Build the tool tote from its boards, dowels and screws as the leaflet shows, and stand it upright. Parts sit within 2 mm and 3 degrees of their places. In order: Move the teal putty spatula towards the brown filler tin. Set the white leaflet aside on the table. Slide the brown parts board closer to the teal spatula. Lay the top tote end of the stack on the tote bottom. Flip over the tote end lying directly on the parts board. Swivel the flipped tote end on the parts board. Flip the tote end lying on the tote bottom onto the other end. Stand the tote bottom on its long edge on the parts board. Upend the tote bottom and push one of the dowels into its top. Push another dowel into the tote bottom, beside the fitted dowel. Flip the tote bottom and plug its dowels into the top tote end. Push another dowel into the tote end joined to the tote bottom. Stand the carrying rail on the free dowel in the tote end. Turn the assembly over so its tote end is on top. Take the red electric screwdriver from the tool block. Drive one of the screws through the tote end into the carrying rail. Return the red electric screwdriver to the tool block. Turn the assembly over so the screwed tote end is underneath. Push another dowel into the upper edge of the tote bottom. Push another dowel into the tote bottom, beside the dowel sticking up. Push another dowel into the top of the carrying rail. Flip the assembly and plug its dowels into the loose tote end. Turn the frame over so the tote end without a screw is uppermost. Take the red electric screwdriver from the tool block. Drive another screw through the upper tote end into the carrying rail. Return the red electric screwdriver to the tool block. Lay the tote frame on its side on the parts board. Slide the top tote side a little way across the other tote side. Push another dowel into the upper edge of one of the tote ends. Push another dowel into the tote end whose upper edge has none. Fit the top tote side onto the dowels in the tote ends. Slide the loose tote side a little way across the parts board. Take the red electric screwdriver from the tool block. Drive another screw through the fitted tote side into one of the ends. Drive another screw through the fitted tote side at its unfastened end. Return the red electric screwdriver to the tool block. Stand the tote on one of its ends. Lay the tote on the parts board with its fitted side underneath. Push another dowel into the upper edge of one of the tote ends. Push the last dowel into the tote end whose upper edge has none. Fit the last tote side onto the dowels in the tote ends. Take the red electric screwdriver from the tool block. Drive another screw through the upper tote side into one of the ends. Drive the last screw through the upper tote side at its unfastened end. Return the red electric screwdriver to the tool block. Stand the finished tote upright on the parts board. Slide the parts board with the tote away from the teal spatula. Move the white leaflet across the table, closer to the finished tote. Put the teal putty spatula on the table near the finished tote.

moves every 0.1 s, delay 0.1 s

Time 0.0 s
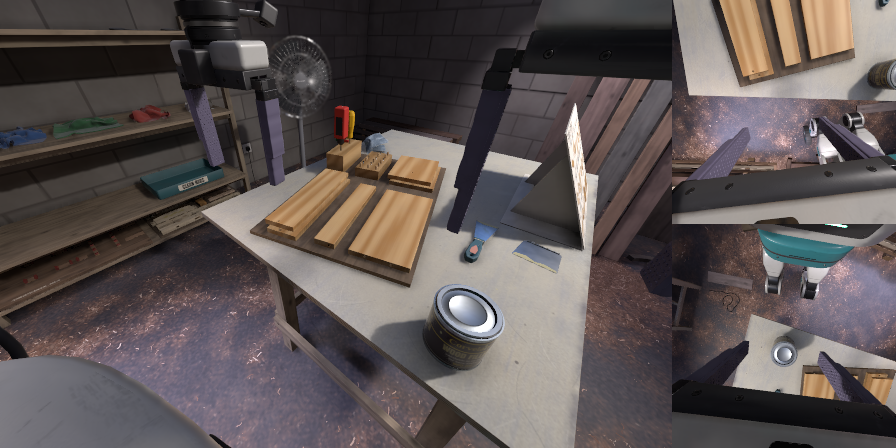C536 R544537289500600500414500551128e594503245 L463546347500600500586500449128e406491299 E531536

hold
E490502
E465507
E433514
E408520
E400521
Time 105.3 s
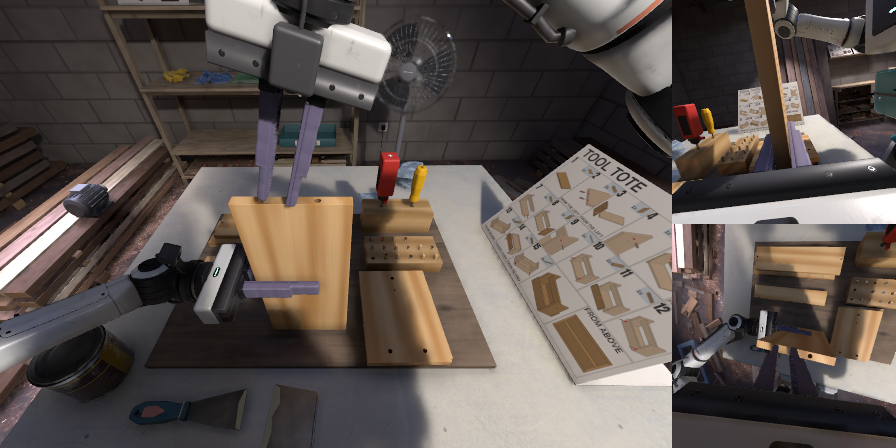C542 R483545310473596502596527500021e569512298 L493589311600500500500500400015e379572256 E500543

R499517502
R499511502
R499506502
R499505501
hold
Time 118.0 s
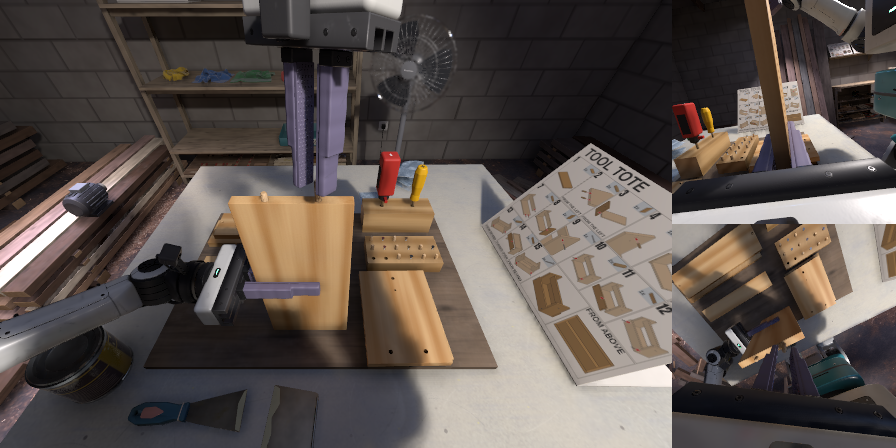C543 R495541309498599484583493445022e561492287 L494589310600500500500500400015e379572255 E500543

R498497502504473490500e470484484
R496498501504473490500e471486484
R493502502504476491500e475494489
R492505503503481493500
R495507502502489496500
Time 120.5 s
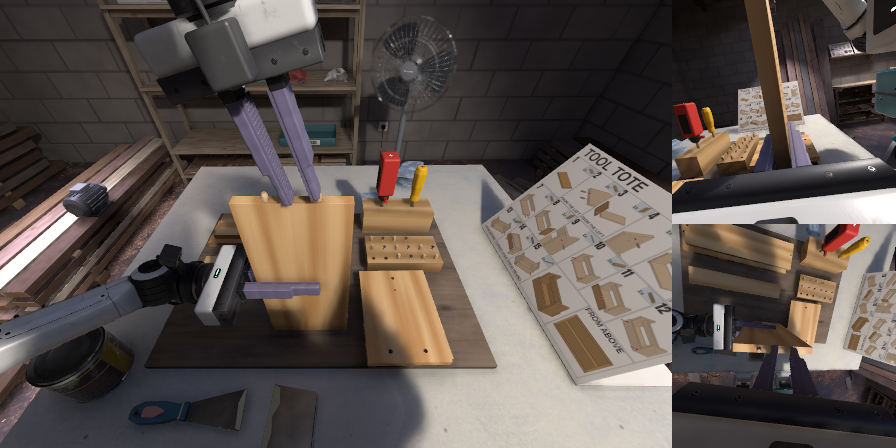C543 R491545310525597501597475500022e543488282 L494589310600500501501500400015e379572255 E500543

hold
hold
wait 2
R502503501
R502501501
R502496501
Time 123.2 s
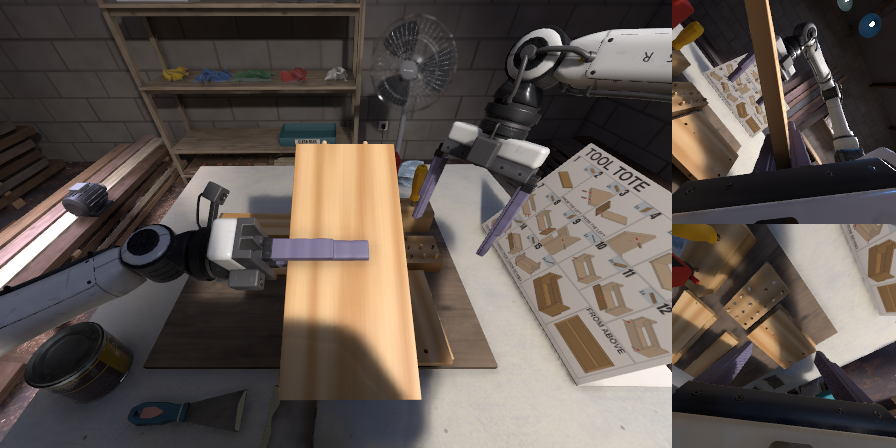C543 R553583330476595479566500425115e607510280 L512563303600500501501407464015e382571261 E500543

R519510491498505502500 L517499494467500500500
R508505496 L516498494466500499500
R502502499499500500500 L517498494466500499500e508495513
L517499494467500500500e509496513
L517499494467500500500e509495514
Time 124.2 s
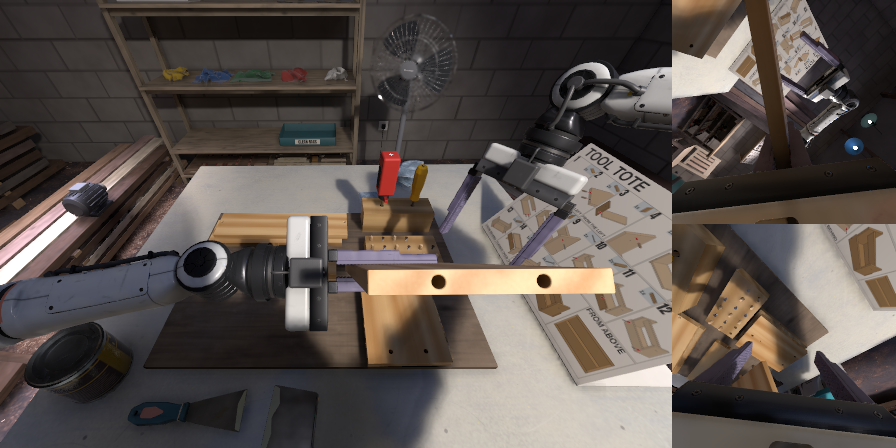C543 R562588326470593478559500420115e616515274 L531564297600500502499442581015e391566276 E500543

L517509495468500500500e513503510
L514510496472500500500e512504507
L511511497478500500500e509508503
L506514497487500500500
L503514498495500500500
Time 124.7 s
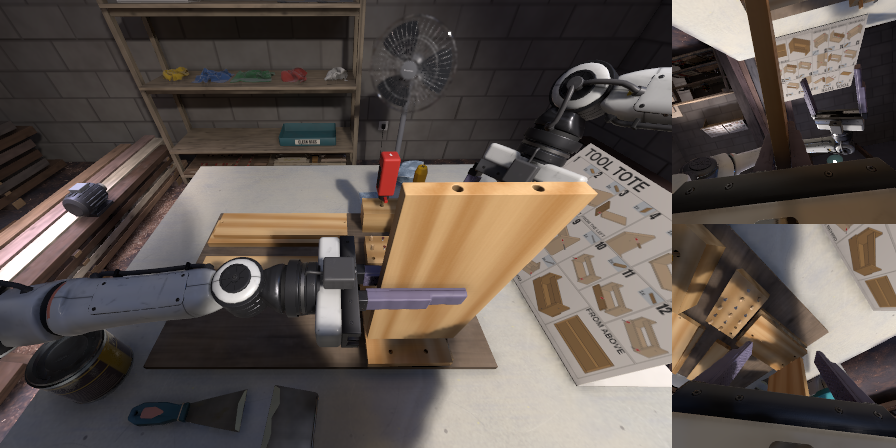C543 R562588326470593478559500420115e616515274 L540569295600500502498495600015e398569280 E500543

L501510499
L500507500500499500500
hold
L499500500500500500500
hold
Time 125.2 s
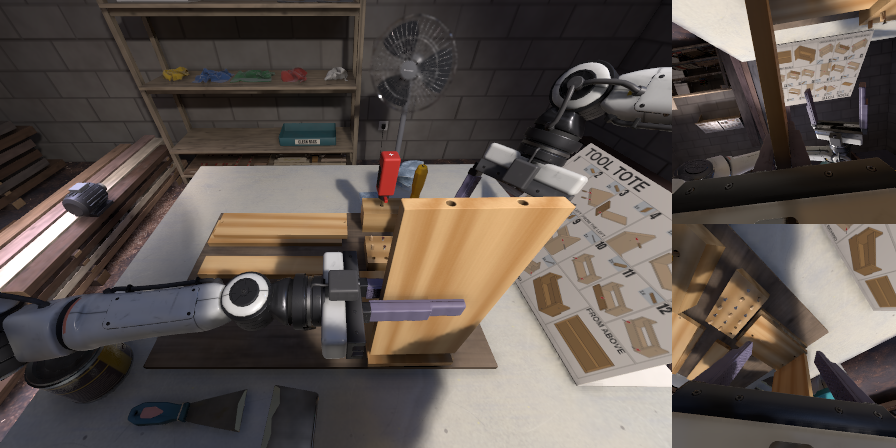C543 R562588326470593478559500420115e616515274 L541575294600500503497500600015e399573278 E500543

hold
hold
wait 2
L500501500
L500502501
L500503502499500500500
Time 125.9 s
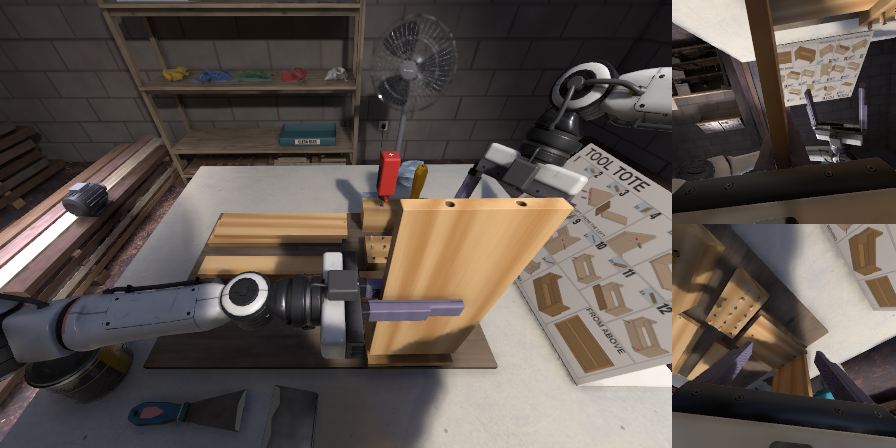C543 R562588326470593478559500420115e616515274 L540575294600501502498500600015e399573278 E500543

L499505502
L499505501
L500505500
L500507500
L500508500
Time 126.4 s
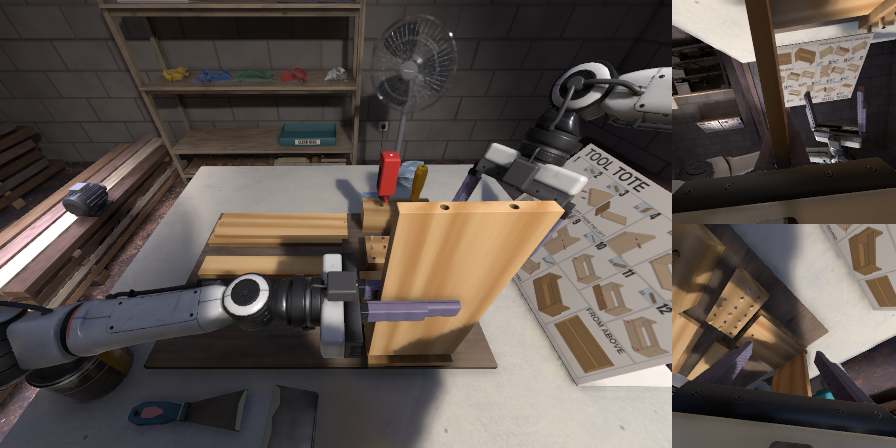C543 R562588326470593478559500420115e616515274 L540577295600500502498500600015e400576277 E500543

L501505500
hold
hold
hold
hold
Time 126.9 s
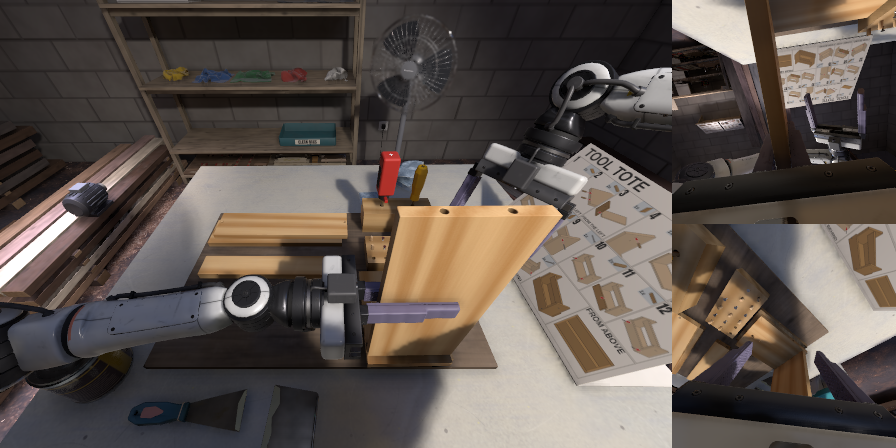C543 R562588326470593478559500420115e616515274 L540578295600501502498500600015e400576277 E500543

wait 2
L500504500
L500506500
L500509500
L500512500
L501514501
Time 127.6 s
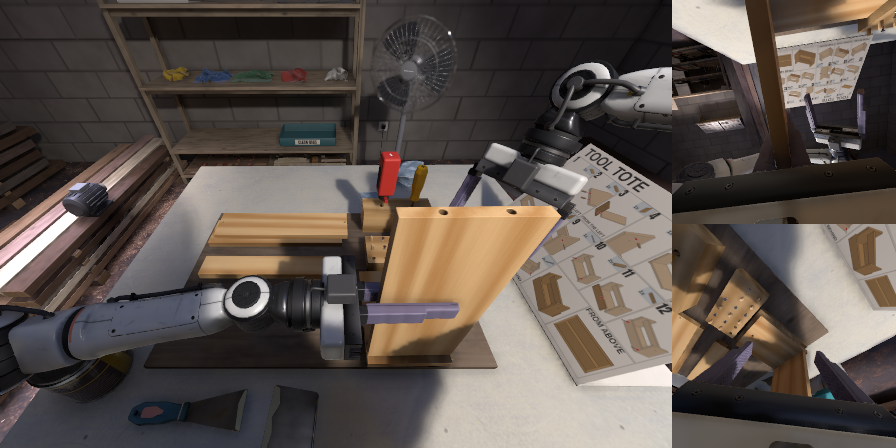C543 R562588326470593478559500420115e616515274 L540578295600500502498500600015e400577276 E500543

L501515501
L501515500
L501516500
L501517501
L501517501
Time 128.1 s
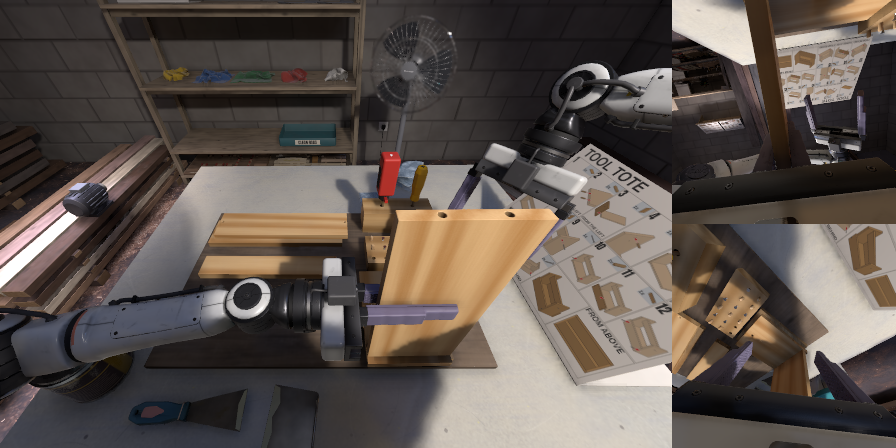C543 R562588326470593478559500420115e616515275 L540579295600500502498500600015e400578276 E500543

hold
hold
hold
hold
hold
R498507508500503499460 L500515501
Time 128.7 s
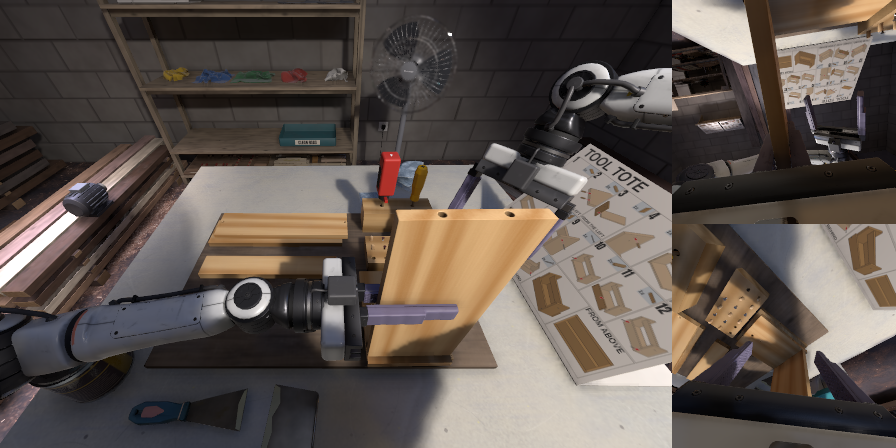C543 R562588326470593478559500420115e616515275 L540579295600500502498500600015e400578276 E500543

R495516516500507499460 L500512501
R490528526501512498460 L500507500
R485536535502516497500 L500501500
R483539538502517497460 L499492500
R484537535502517497460 L496484499
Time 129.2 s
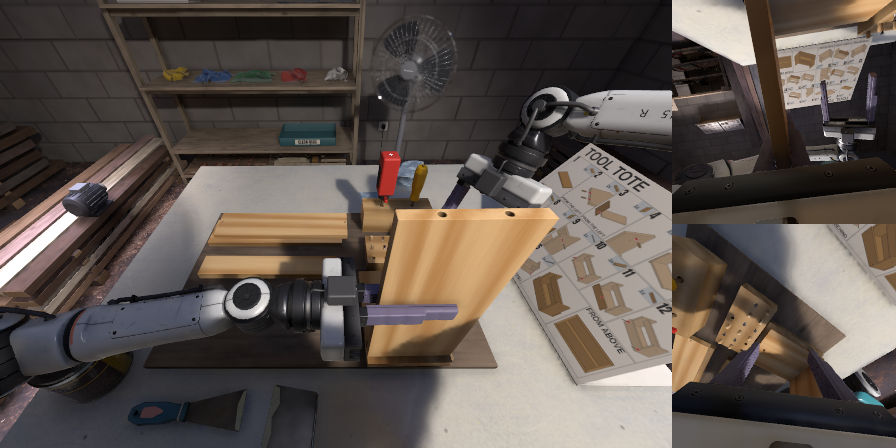C543 R558599336470594484545499411079e610518281 L540579295600501502498500600015e400577276 E500543

R489527526502513498460 L487482499
R493516516502508499460 L476487498
R496508508502504499473 L465493498
L457496498501501499500
L454499499
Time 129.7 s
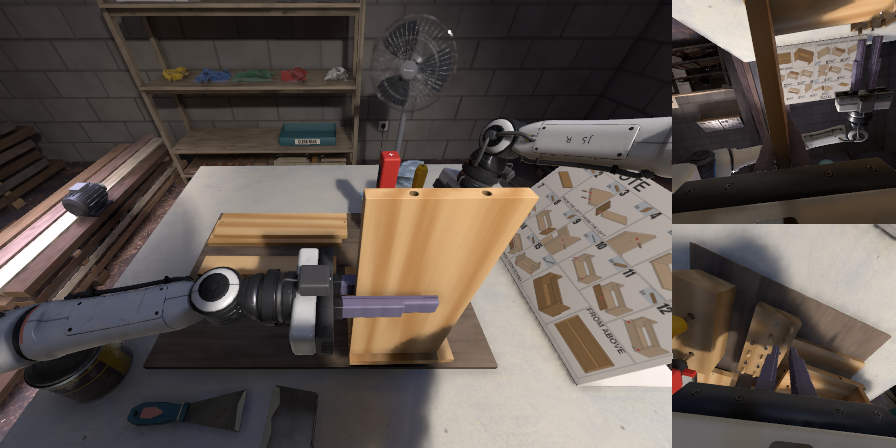C543 R552612348470595492526500403018e602524289 L530573294600501502498501600015e390572271 E500543

L453500499e473503457
L453499498e477503456
L453500498501501499500e482502458
L454500499e486501460
L456501499e489500463
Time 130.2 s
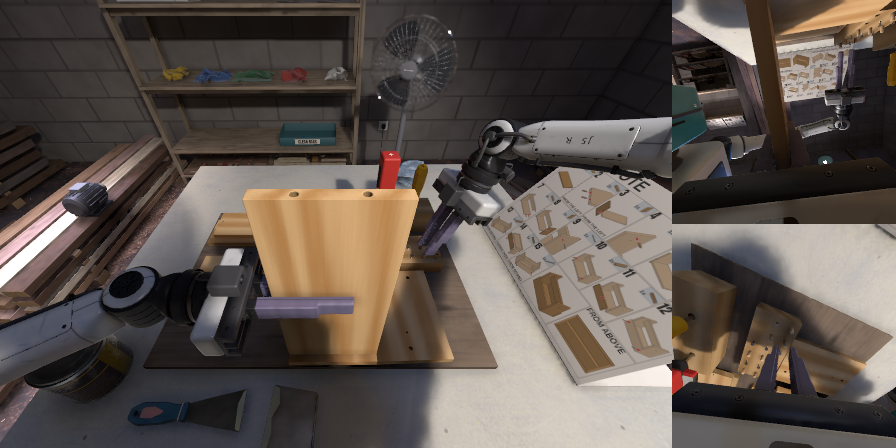C543 R552612348471595492526500403018e602524288 L503573294600501501499501600015e376573248 E500543

L462504499e494502470
L470508499501501500500e498506476
L481514500e503510484
L490517500e505512490
L497516500e504509495
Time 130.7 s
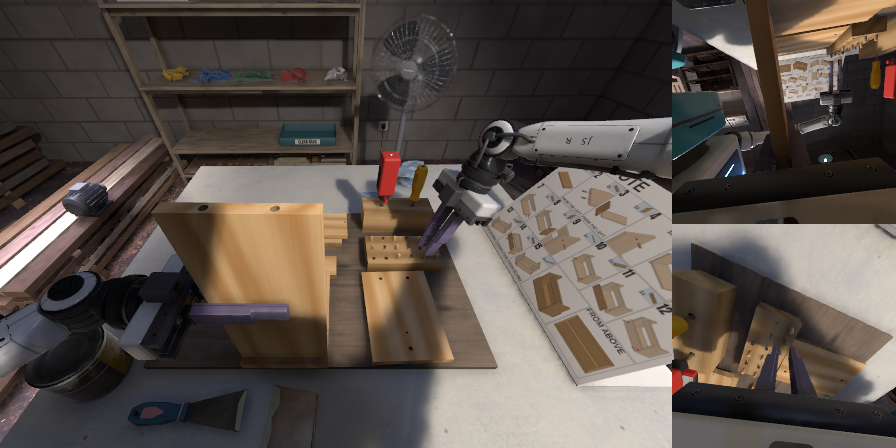C543 R552612348471595492526500403018e602524288 L485577293600501500500500600015e373574232 E500543

L500512500
L500508500
L500505500
L500504500
hold
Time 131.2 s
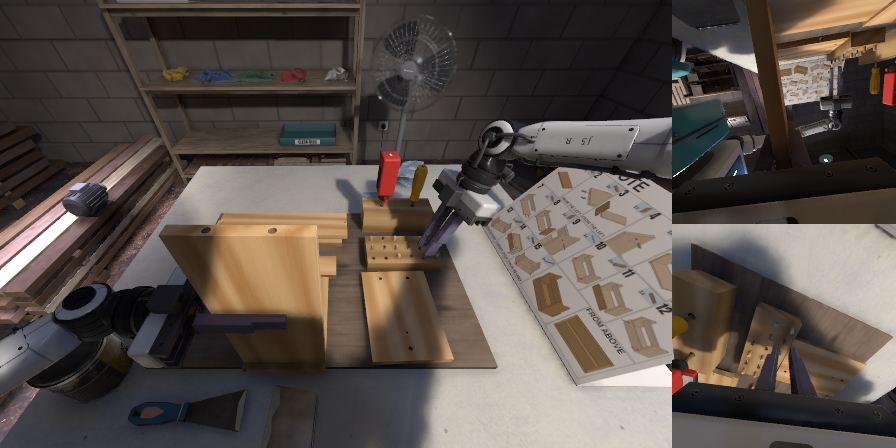C543 R552612348471595492526500403018e602524289 L484583293600501500500500600015e374577231 E500543

hold
hold
hold
hold
hold
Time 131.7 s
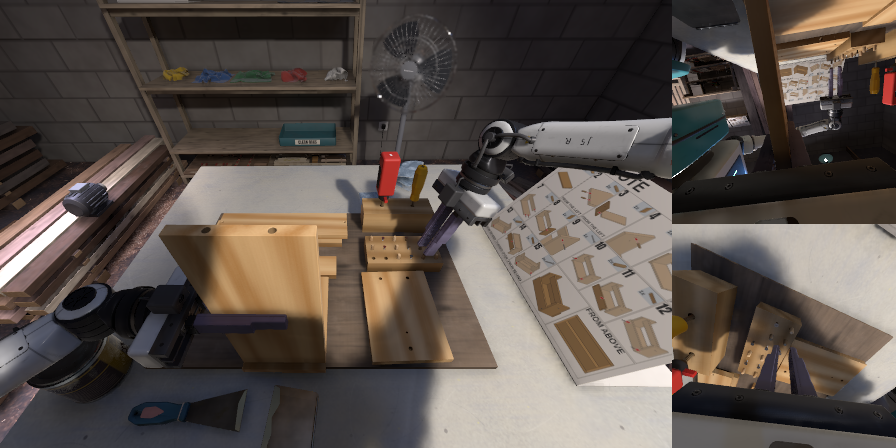C543 R552612348471595492526500403018e602524289 L484583293600501500500500600015e374577231 E500543

hold
R500503500
R500507500
R500512500
R500514500
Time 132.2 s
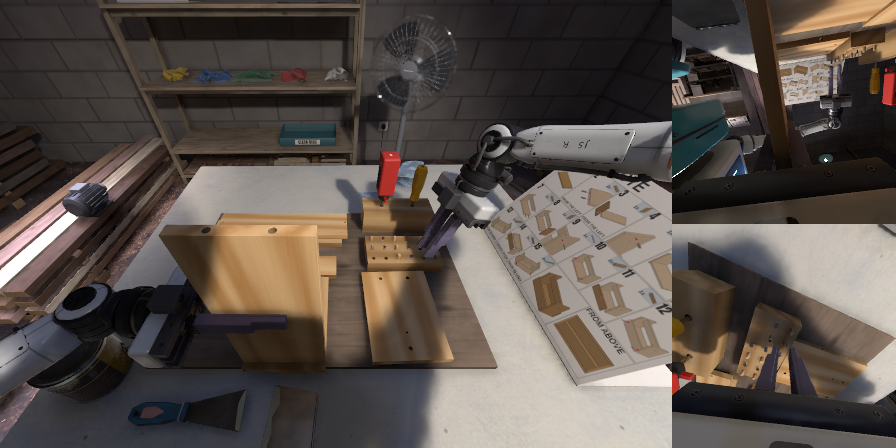C543 R552614348471595492526500403018e602525289 L484583293600501500500500600015e374577231 E500543

R500513500
R500509500
R500505501
hold
R500500500
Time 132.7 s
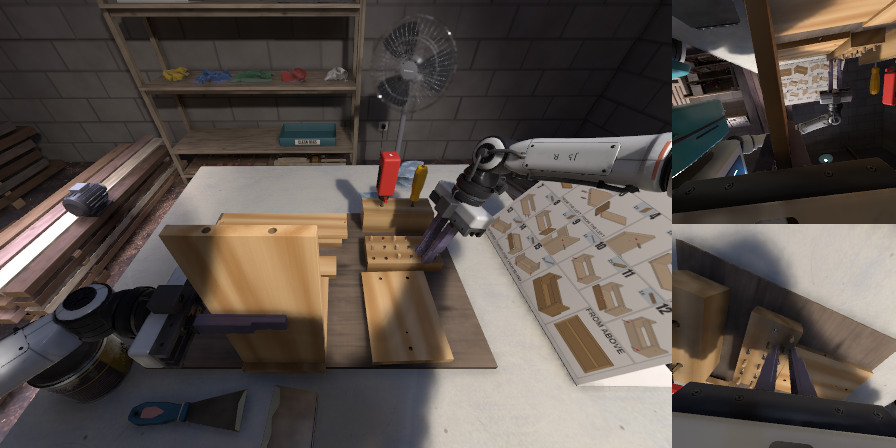C543 R552619348471595492526500403018e601528290 L484583293600501500500500600015e374577231 E500543

R500500500499500500482
hold
hold
hold
hold
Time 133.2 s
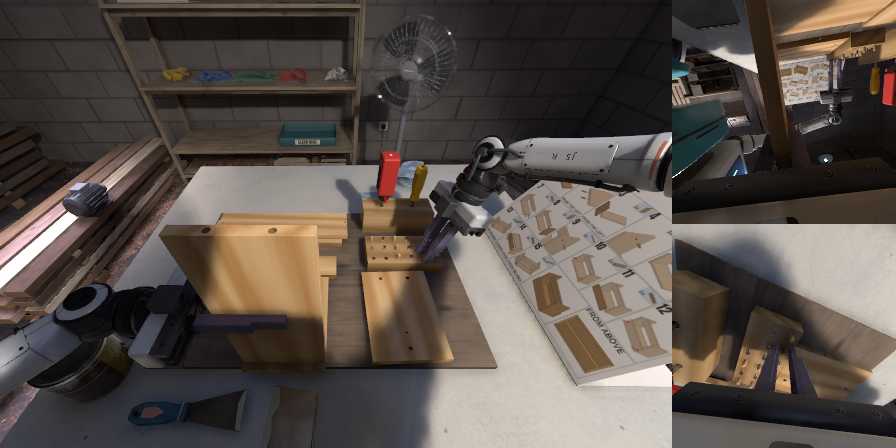C543 R552619348471595492526499403012e601528290 L484583293600501500500500600015e374577231 E500543

R500500500
hold
R500497500
R500493500
R500489500
